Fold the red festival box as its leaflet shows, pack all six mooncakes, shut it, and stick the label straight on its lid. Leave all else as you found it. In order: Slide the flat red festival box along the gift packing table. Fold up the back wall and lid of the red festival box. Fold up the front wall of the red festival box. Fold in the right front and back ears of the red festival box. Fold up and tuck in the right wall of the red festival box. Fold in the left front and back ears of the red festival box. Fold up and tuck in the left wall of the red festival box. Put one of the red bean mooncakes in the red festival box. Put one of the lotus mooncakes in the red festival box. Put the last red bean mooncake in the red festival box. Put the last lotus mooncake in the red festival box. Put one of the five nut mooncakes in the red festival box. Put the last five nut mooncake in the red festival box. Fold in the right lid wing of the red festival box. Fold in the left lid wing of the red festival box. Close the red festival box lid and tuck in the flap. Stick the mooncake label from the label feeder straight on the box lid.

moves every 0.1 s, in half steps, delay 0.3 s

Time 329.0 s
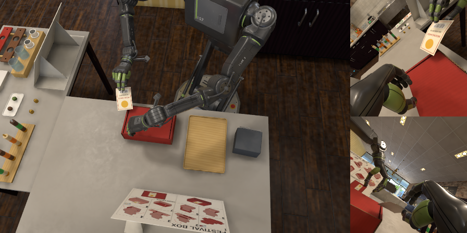C565 R426773420485550415490413451018t516534622i523566624m506567624r490543556l478542551e433736540 L450781368501600500599499484031t514476624i521430625m504430625r488430622l472427609e541731393

Rt500503499i500497500m500497500
Rt500503499i500497500m500497500
Ri500497500m500497500
Rt500502500
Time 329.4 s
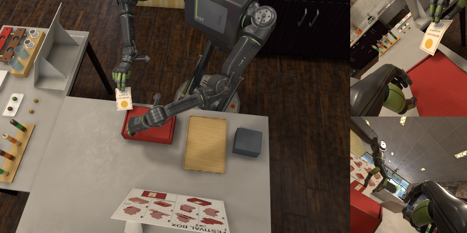C565 R426773420485550415490413451011t516537622i523562624m506563624r490543556l478542551e433736540 L450781368501600500599499484031t514476624i521430625m504430625r488430622l472427609e541731393

R503496503t500502500i500498500m500498500
Rt500502500m500498500 L506496500
Rt500502500i500498500
Rt500502500m500498500
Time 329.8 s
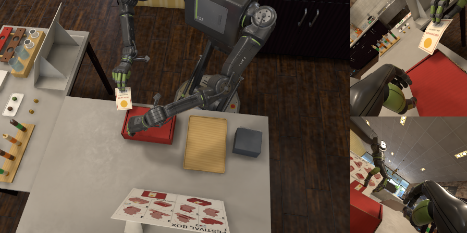C565 R426773420485550415490413451004t516540621i523559624m506560624r490543556l478542551e433736540 L450781368501600500599499484031t514476624i521430625m504430625r488430622l472427609e541731393

Rt500502500i500498500 L502498501
R514490493t500503499i499498499m500498499
R531476482502502501500i499497499m500498499
R549472471504506501500
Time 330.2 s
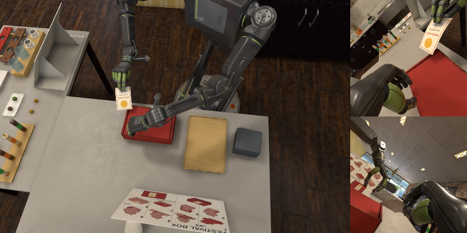C565 R426772420485550415490413451000t516542621i523557624m506558624r490543556l478542551e433736540 L450781368501600500599499484031t514476624i521430625m504430625r488430622l472427609e541731393

R559480461507510501500t500502500i500498500
R566488454509512502500e512540461
R567492449510514501500e510538445 L504498501
R567494449512514502500t500503499i500498499m500498500e512538437
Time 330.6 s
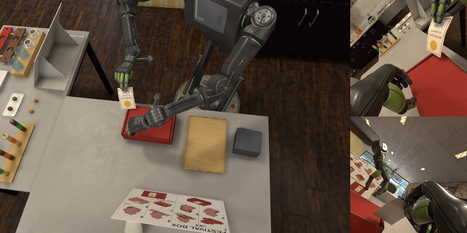C565 R431769417483551416490414450000t516543621i523556624m506557623r490543556l478542551e434739539 L450781368501600500599499484031t514476624i521430625m504430625r488430622l472427609e541731393

R567496452513516503500i500497499e516538429
R561500452514514502500t500504499e518534426
R554502452513512500500e519530425
R536508455513508500500m500497499
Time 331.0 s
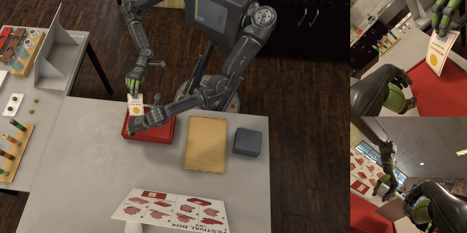C565 R444768406475557422485418445000t516543622i523555624m506556624r490543556l478542551e436747529 L450781368501600500599499484031t514476624i521430625m504430625r488430622l472427609e541731393

R516514456513504500500
R503522466511502499500t500505498i499497499 L503498505
R501526483508500499500 L505504512
R501528498508500499500t501505498 L509508521
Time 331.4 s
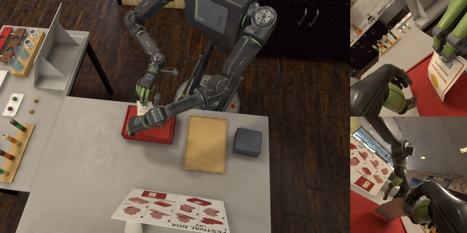C565 R455769396468564430480423439000t516543622i523555624m506556624r490543556l478542551e440753514 L450781368501600500599499484031t514476624i521430625m504430625r488430622l472427609e541731393

R504528508507500498500 L509508523500498503500
R505530512507500498500 L507506519
R502528513506500500500 L506502508500500500500
R502520510506500500500
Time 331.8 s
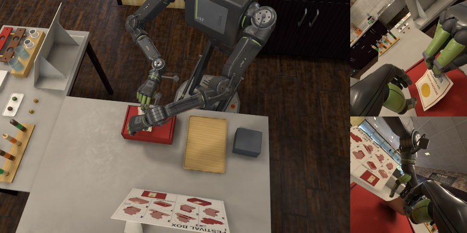C565 R455776392468569435479428434000t516543622i523555624m506556624r490543556l478542551e442755509 L451782370501600500599499484031t514476624i521430625m504430625r488430622l472427609e543733393

R502508504
hold
hold
hold
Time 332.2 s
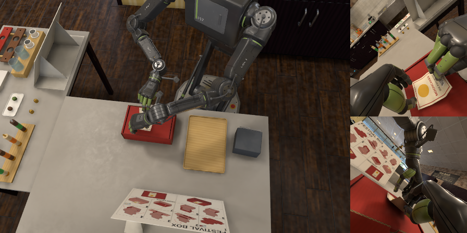C565 R455782394469572439478432431000t516543622i523555624m506556624r490543556l478542551e443756510 L451783372500600500599499484031t514476624i521430625m504430625r488430622l472427609e545736393

R503496503488496508500e503504505
R503496503476494513500 L502498501
R502502504473494516500
R500504503473494516500
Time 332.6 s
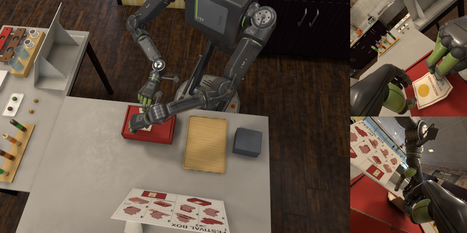C565 R455782394469573439478432430000t516543622i523555624m506556624r490543556l478542551e443756510 L451783372501600500599499484031t514476624i521430625m504430625r488430622l472427609e544736393

R500506503473492516500
R503510503474492515500
R504506501484494510500
hold
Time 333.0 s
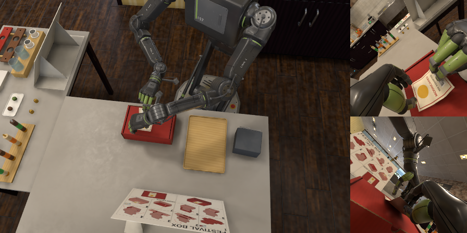C565 R455782394465557426489418443000t516543622i523555624m506556624r490543556l478542551e446759514 L451783372501600500599499484031t514476624i521430625m504430625r488430622l472427609e544736393

hold
hold
R497498503
R492498504500498500500 L504500501
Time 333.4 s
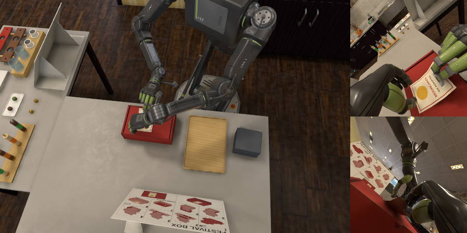C565 R455783394464544418497412453000t516543622i523555624m506556624r490543556l478542551e448761514 L451783372501600500599499484031t514476624i521430625m504430625r488430622l472427609e544736393

R493498502 L503512503
R499498502 L503524503
L503526503
L504522501
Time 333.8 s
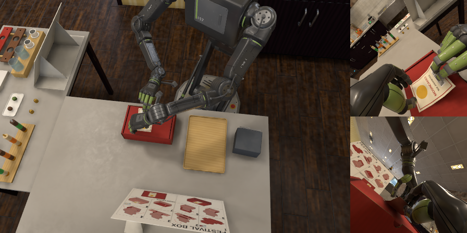C565 R454783394465545418498412453000t516543622i523555624m506556624r490543556l478542551e447760514 L451783372500600500599499484031t514476624i521430625m504430625r488430622l472427609e544736393

L503512503
hold
hold
Lt501500500
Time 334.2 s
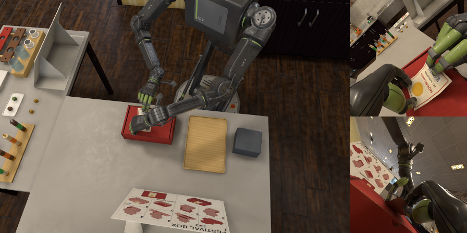C565 R453783394465545418498412453000t516543622i523555624m506556624r490543556l478542551e447760515 L451789373501600500599499484031t515476624i521430625m504430625r488430622l472427609e544738395

L504508501m499500500
L504514501
L504518501
L504522501t501500501
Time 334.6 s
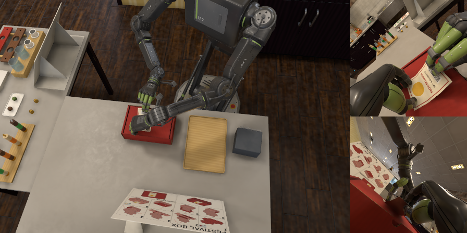C565 R454783395465545418498412453000t516543622i523555624m506556624r490543556l478542551e447760515 L451789373500600500599499484031t514476624i521430625m504430625r488430622l472427609e544737395

L504526501
Rt501506498 Lt501498500i500501500
L507528501t501492499i500504500m501502500
Lt501489498i500505499
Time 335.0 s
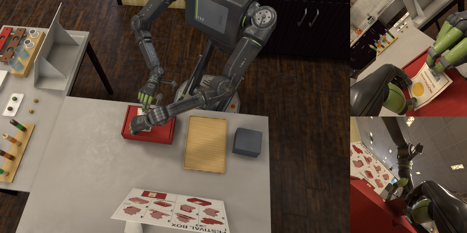C565 R454783395465544418498412453000t516543622i523555624m506555624r490543556l478542551e447760514 L451789373500600499599500484032t515477624i521431625m504430625r488430622l472427609e543737395

L509530502
Lt501490498i500504499
Lt500493499i500499500
L506528502t500495499
